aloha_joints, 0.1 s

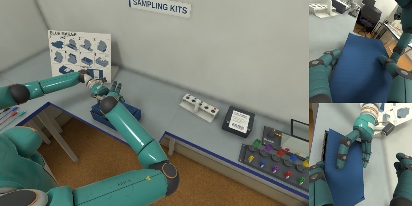R joints 60 44 -51 114 43 -55 65, 520 8 132, 53 57 -62, 76 -1 65, 126, tips 0 -90 136, 12 87 138, -12 87 139. L joints 61 32 -42 57 124 -71 25, 538 11 80, -13 -92 -36, -93 -1 37, 97, tips 0 56 146, 12 -56 147, -12 -62 146. Torso joints 471. Base. Camera 116 -471 724, 60 35 -72, 49 -87 -1
[1.061, 0.554, -0.729, 0.992, 2.156, -1.237, 0.442, 0.77, 0.000, 0.056, 0.146, 0.012, -0.056, 0.147, -0.012, -0.062, 0.146, 1.050, 0.770, -0.898, 1.983, 0.742, -0.957, 1.134, 1.00, 0.000, -0.090, 0.136, 0.012, 0.087, 0.138, -0.012, 0.087, 0.139, 0.471, 0.000, 0.000, 0.000]

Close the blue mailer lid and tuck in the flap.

[1.062, 0.550, -0.734, 0.983, 2.150, -1.249, 0.422, 0.78, 0.000, 0.058, 0.146, 0.012, -0.057, 0.147, -0.012, -0.059, 0.147, 1.056, 0.772, -0.896, 1.984, 0.737, -0.958, 1.131, 1.00, 0.000, -0.081, 0.142, 0.012, 0.087, 0.138, -0.012, 0.087, 0.139, 0.471, 0.000, 0.000, 0.000]
